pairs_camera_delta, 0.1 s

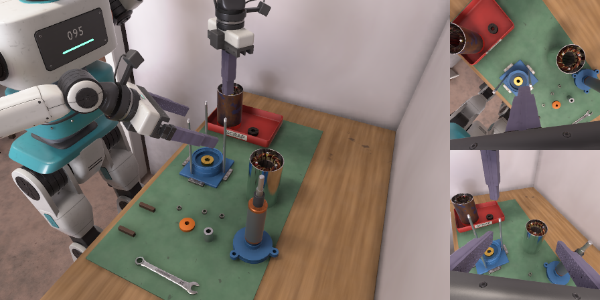R -65 -55 729, 68 17 71, 53 56 -63, 125. L 8 -159 852, -3 76 65, 54 56 -63, 0. Base. Camera 737, 2 -76 -65

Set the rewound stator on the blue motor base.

R: position x=+0 y=+0 z=+0 rotation rx=-0.1 ry=+0.0 rz=+0.0 | L: position x=+0 y=+0 z=+0 rotation rx=-0.2 ry=+0.0 rz=-0.1 | base forward=+0 left=+0 turn_left=-5.4
